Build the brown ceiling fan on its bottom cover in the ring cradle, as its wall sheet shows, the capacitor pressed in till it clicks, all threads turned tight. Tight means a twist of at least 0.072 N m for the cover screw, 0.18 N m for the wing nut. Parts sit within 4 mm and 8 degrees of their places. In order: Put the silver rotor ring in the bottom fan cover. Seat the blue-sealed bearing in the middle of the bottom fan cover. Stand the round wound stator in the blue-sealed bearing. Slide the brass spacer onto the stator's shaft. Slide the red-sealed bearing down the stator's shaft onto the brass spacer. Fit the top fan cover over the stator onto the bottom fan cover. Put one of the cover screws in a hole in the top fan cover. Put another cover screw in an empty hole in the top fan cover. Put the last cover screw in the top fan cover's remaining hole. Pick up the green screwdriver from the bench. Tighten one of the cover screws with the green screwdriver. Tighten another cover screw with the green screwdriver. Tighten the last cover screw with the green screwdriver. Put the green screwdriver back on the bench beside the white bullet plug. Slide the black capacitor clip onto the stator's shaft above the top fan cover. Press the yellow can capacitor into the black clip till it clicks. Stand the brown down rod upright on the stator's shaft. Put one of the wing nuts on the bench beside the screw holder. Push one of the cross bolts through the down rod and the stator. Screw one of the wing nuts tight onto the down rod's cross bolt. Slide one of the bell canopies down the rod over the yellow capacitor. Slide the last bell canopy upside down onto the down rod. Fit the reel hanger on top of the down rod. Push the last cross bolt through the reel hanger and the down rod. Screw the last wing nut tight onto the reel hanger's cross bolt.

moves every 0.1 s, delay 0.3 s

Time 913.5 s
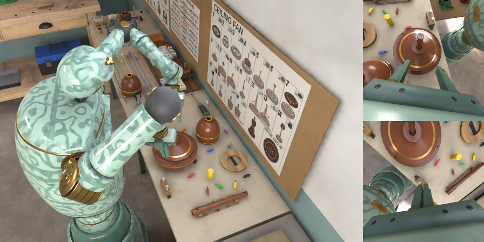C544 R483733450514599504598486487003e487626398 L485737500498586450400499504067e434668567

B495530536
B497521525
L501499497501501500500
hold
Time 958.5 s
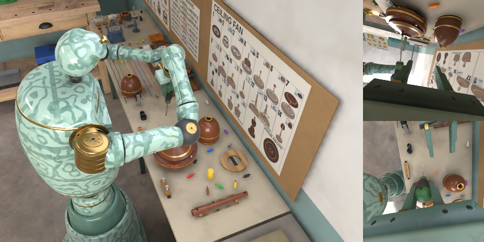C544 R486707507488597521589501545031e502689434 L493726535543530415589500545055e398705586

hold
hold
hold
R499490499501495499500
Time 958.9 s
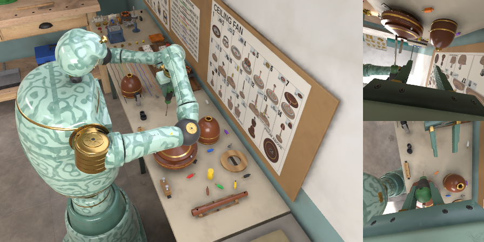C544 R486707507488597521589501545031e502689434 L496729536543530415589500545055e400708585

R501482498500489497500
R509486494495482493500
R517499490490476490500
R519513488489472489500
R517522489490473491500
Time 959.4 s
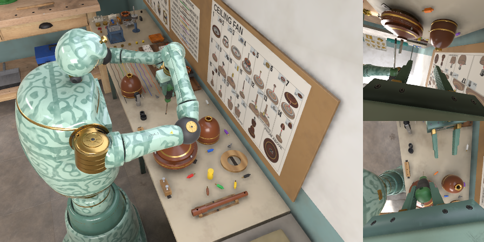C544 R486703507489597521586499552031e503686434 L496729536543531415589500546055e400708585

R511524493493477495500
R505521496496482497500
R501516498499487498500
R499512499500492499500
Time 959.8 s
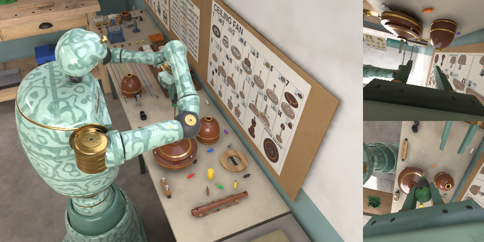C544 R493707502498600504561498579031e502683436 L496729536543531415589500546055e400708585

R499506499500496500500
hold
hold
hold
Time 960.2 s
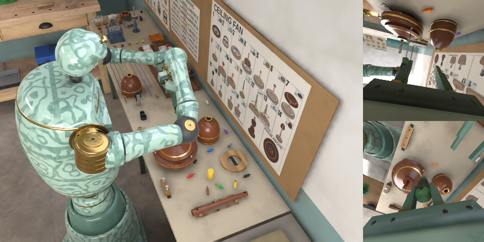C544 R495715501500600501543499590031e501689436 L496729536543531415589500546055e400708585

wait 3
R500503501
R500510502
R499512502
R499509501
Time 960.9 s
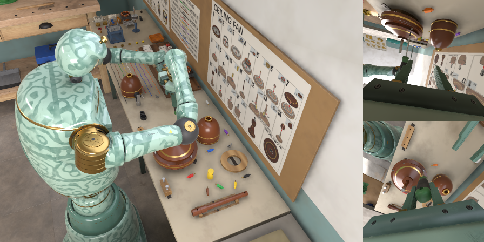C544 R495715501500600500542500591031e501690436 L496729536543531415589500546055e400708585

R499505500500512500500
R500505500500534500500
R501505500500550500500
R502505500500557500500
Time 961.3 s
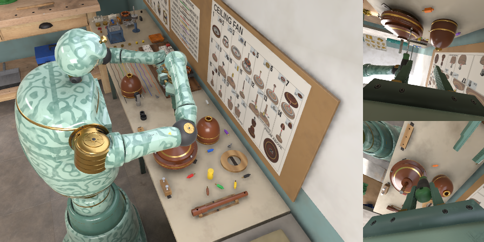C544 R494719502500600500543500590031e500693437 L496729536543531415589499546055e400708585

R501504499500558500500
R501504499499558500500
R501504498499557500500
R501504498499557500500
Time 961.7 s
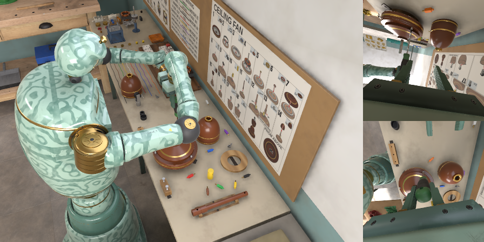C544 R495719502500600501591500541031e502687435 L496729536544531415589500546055e400708585

R500505498499558500500
R500504498499558500500
R499503498499557500500
R499504498499557501500
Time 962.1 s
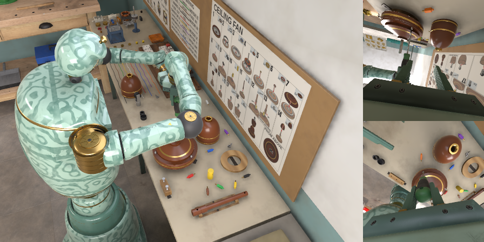C544 R495719502500600501592500461031e504678432 L496729536543531415589500546055e400708585

R499504498499558501500
R499504498499558501500
R499505498499558501500
R499504498499558500500
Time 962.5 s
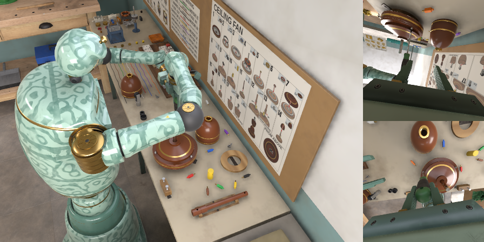C544 R495718502501600501534501406031e504668431 L496729536543531415589500546055e400708585

R499504499499558500500
R499504499499557500500
R499504499500557500500
R499504499500558499500
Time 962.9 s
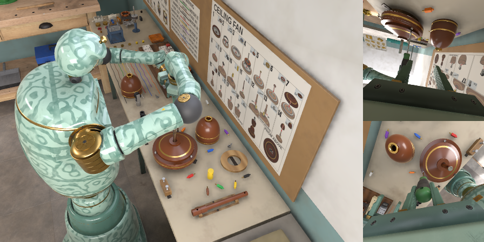C544 R495718502500600501454501411031e503659430 L496729536543531415589500546055e400708585

R500504499499558499500
R501504499499558499500
R501504499499558499500
R501505498499558498500
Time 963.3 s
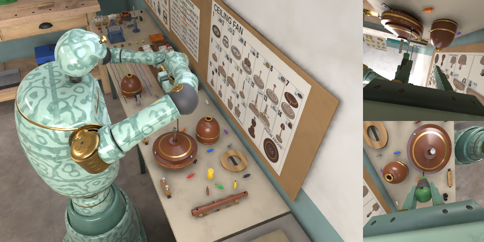C544 R494718502500600501404500473031e500650431 L496729536543531415589500546055e400708585

R501504498499558498500
R502504498499557498500
R502504498498557498500
R502505498498558498500
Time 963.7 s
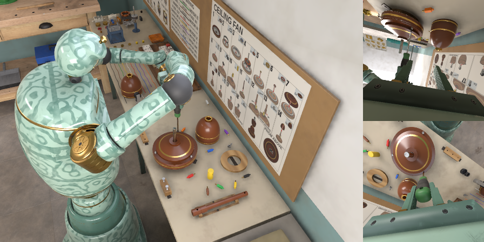C544 R494718502499600501415498552031e495642433 L496729536544531415589500546055e400708585

R502505498497558498500
R502505497497558498500
R502504497497558498500
R502504497497557498500
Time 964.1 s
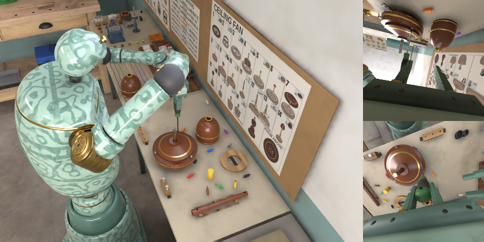C544 R494718502498600503480497598031e490635435 L496729536544531415589500546055e400708585

R502504497497557498500
R501504497497558498500
R501504497497546498500
R501504497498523498500
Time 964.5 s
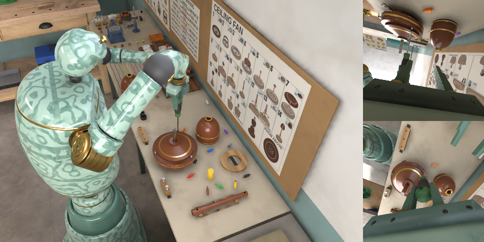C544 R494718502498600502558499582031e482629439 L496729536543531415589500546055e400708585

R501504497498507499500
hold
hold
R500497500
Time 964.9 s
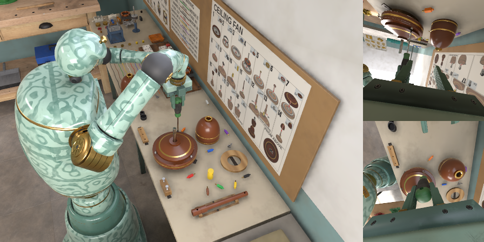C544 R494718502499600502590500543031e481629440 L496729536543531415589500546055e400708585

R499494501496496497500e502504502
R498495501496478498500e519517494
R498498501498458501500e530525487
R500499500500448502500
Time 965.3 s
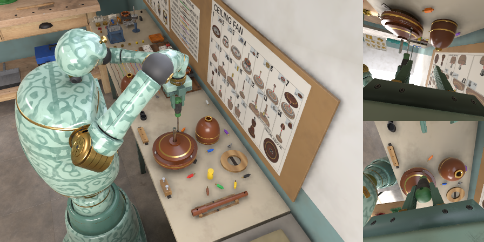C544 R495717502499600501590500543031e481629440 L496729536543531415589500546055e400708585

R500499500500446502500
R498500500500446502500
R498499500499446502500
R499500500499446502500
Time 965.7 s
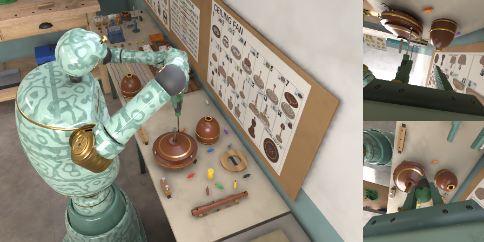C544 R494717502501600498542501591031e492639436 L496729536543531415589500546055e400708585

R499500500499446502500
R499499500499446502500
R499499500499446502500
R500500499500446501500
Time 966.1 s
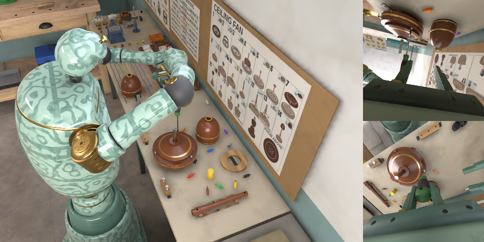C544 R494717502501600498466502594031e498648434 L496729536543531415589500546055e400708585

R499500499500446502500
R499499500499446502500
R499499500499446501500
R499500500500446501500
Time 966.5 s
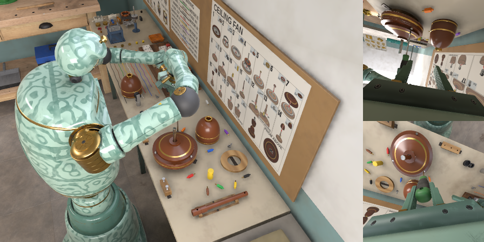C544 R494717502501600499414502551031e501654432 L496729536543531415589500546055e400708585

R500500500500446501500
R500499500499446501500
R499499500499446501500
R499499500499446501500
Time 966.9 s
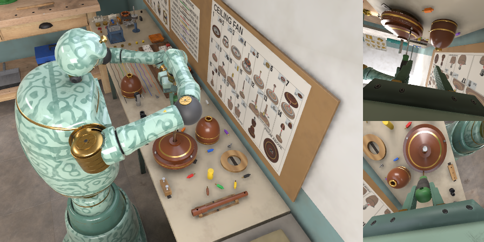C544 R494717502501600499403501476031e503663432 L496729536543531415589500546055e400708585

R500500500499446501500
R500499500499446501500
R499499501500445502500
R499499501500445502500
